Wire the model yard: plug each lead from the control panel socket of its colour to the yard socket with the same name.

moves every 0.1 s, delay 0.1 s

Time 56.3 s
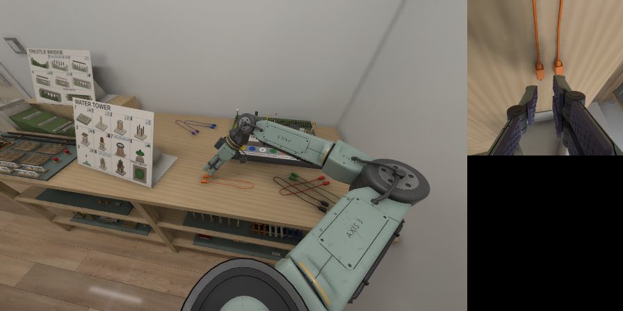C543 R477621356436576494483478404018e578572294

R500517500
R498511500
R495506501
R493504501500500500500
R494503501500500500482
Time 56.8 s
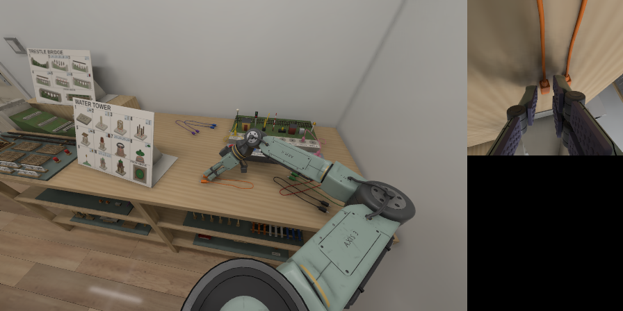C543 R476628356427568494484474405018e580584292

R496501501
hold
hold
hold
hold
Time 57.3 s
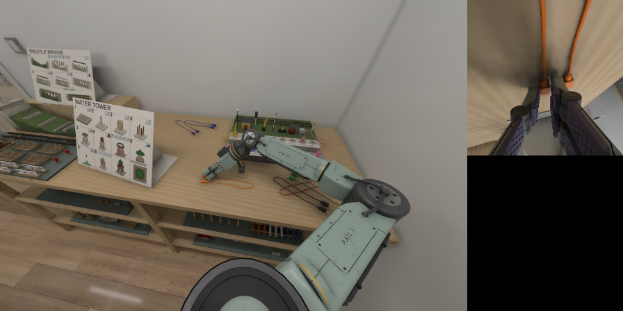C543 R474629356427568494484474405012e580584293

hold
hold
hold
hold
R500494500
R501485500
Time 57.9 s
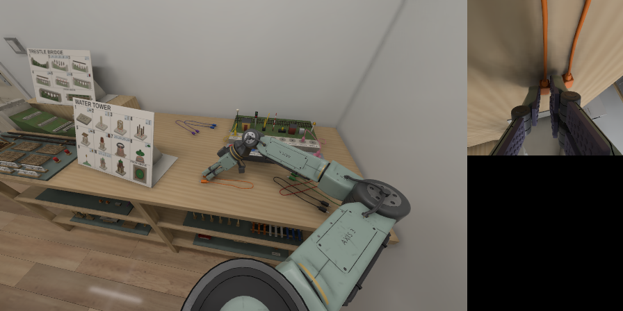C543 R474629356427568494484474405011e580584293

R504468498500499499500
R509456495500496497500e500478499
R522461490501490492500
R536474485501484488500
R546484480501480485500
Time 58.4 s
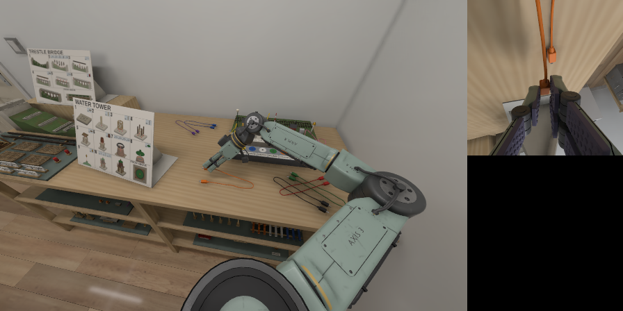C543 R479614354432572490488476404011e580575292

R551489477502477483500
R552491476504477482500
R553492475505477481500
R553492474506477482500e505478479
R554492474507477483500e507482474
